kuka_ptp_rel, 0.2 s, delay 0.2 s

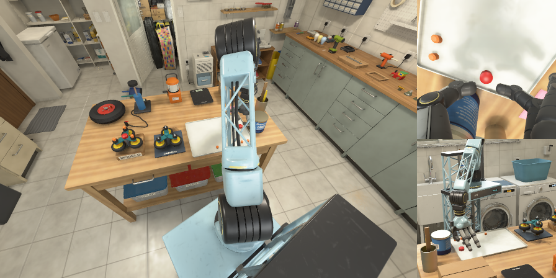R joints 29 45 -21 98 23 41 -63, 552 -489 935, 0 0 -100, 100 1 0, 37, tips 0 -31 158, 30 125 157, 0 29 160, -30 125 157. Torso joints 563. Camera 4 160 1710, 54 -37 -76, -56 -83 0

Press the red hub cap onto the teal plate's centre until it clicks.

PTP_REL {A1 0.38, A2 1.03, A3 0.54, A4 -0.16, A5 0.28, A6 -0.92, A7 -0.19}
GRIP(37.0)
